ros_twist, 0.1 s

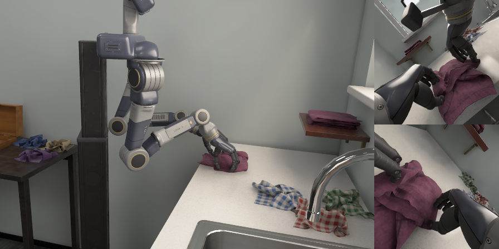R 417 -137 929, 0 -6 -100, 97 -25 1, 37, tips 15 21 124, 21 73 125, 4 73 125, -12 74 122, -28 76 109. L 429 10 944, 40 -30 -86, -70 51 -50, 38, tips 15 -20 125, 21 -73 125, 4 -73 125, -13 -74 122, -28 -76 109. Base. Camera 12 -1367 1442, 18 95 -25, 98 -18 5

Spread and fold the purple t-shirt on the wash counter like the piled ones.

right_twist: {linear: {x: 0.000, y: 0.000, z: 0.000}, angular: {x: 0.00, y: 0.00, z: 0.00}}
right_gripper: {position: 0.038}
right_thumb: {thumb_x: 0.000, thumb_y: 0.000, thumb_z: 0.000}
right_index: {index_x: 0.000, index_y: 0.000, index_z: 0.000}
right_middle: {middle_x: 0.000, middle_y: 0.000, middle_z: 0.000}
right_ring: {ring_x: 0.000, ring_y: 0.000, ring_z: 0.000}
right_little: {little_x: 0.000, little_y: 0.000, little_z: 0.000}
left_twist: {linear: {x: 0.000, y: 0.000, z: 0.000}, angular: {x: 0.00, y: 0.00, z: 0.00}}
left_gripper: {position: 0.038}
left_thumb: {thumb_x: 0.000, thumb_y: 0.000, thumb_z: 0.000}
left_index: {index_x: 0.000, index_y: 0.000, index_z: 0.000}
left_middle: {middle_x: 0.000, middle_y: 0.000, middle_z: 0.000}
left_ring: {ring_x: 0.000, ring_y: 0.000, ring_z: 0.000}
left_little: {little_x: 0.000, little_y: 0.000, little_z: 0.000}
cmd_vel: {linear: {x: 0.000, y: 0.000}, angular: {z: 0.00}}
